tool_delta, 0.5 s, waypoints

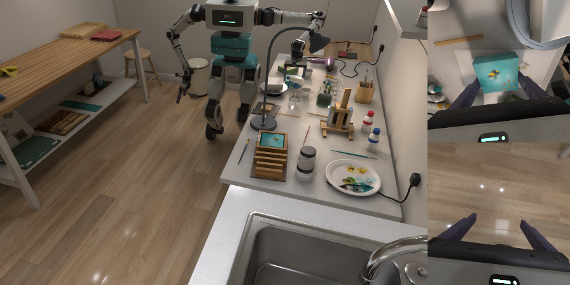R -302 1221 2253, -32 94 10, 31 0 95, 128. L 496 873 1834, 7 95 30, -97 0 24, 101. Base. Camera 1651, -1 60 80, 100 2 0

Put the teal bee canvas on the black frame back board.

L497500486500500501490 B500500500
